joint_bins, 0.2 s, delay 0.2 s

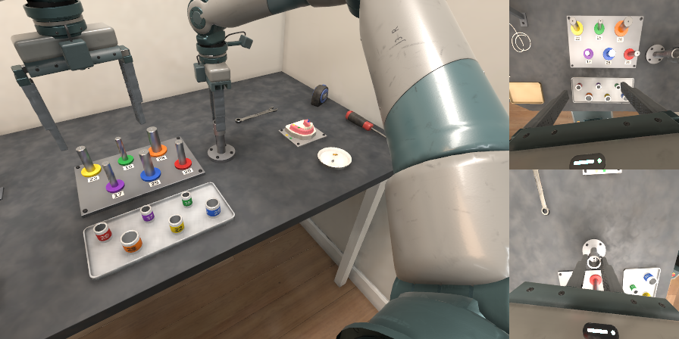R joints -54 143 35 77 127 -70 -51, 692 -397 108, 0 1 -100, -94 34 0, 31. L joints 111 -5 -92 58 109 -98 65, 642 -120 222, 0 0 -100, 0 -100 0, 128. Torso joints 563. Camera 122 -56 497, 59 -48 -64, -63 -78 0

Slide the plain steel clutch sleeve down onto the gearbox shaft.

123 127 127 130 126 134 130 40 128 128 128 128 128 128 128 255 128
